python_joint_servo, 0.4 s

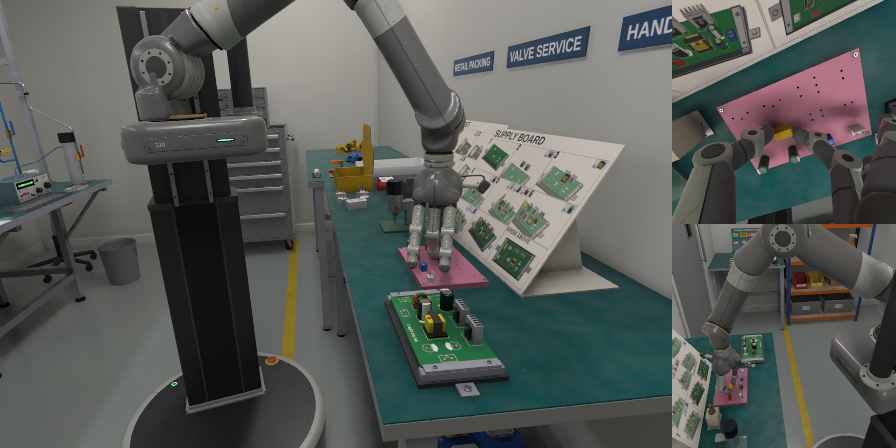R joints -71 53 -12 97 6 37 80, 326 499 840, 2 -1 -100, 78 -62 2, 23, tips 0 -26 176, 30 120 161, 0 21 178, -30 120 161. Torso joints 845. Base. Camera 1007 62 1159, -91 28 -31, 31 95 -4
arm.servo_j([-1.245, 0.931, -0.202, 1.690, 0.110, 0.639, 1.393])
arm.gripper.move(0.023)
arm.move_thumb(0.000, -0.026, 0.176)
arm.move_index(0.030, 0.120, 0.161)
arm.move_middle(0.000, 0.021, 0.178)
arm.move_ring(-0.030, 0.120, 0.161)
torso.move(0.845)
base.move(0.000, 0.000, 0.000)

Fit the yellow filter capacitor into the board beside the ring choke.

arm.servo_j([-1.249, 0.894, -0.209, 1.703, 0.095, 0.664, 1.383])
arm.gripper.move(0.008)
arm.move_thumb(0.000, -0.012, 0.172)
arm.move_index(0.030, 0.107, 0.169)
arm.move_middle(0.000, 0.002, 0.170)
arm.move_ring(-0.030, 0.107, 0.169)
base.move(0.000, 0.000, -0.001)
